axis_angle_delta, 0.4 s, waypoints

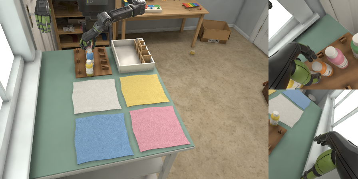R 500 -299 1062, 0 0 -100, 100 0 0, 96, tips 15 -12 123, 21 106 124, 4 106 125, -13 107 122, -28 104 102. L 521 -81 915, 0 0 -100, -6 100 0, 38, tips 15 -21 124, 24 -74 125, 6 -74 125, -10 -40 66, -21 -40 59. Base. Camera 1691 -54 1682, -69 18 -70, 18 98 7

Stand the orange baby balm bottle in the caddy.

right position: 0.0 0.0 0.0; rotation: -0.70 -0.71 0.03 0.1; thumb: 0.0 0.0 0.0
left position: 0.1 0.0 -1.0; rotation: 0.08 -0.99 -0.09 0.1; gripper: 4.0; thumb: 0.0 0.1 0.0; index: 0.0 0.1 0.0; middle: 0.0 -0.1 0.0; ring: 0.0 0.0 0.0; little: 0.0 0.0 0.0
base: 0.1 0.0 0.0
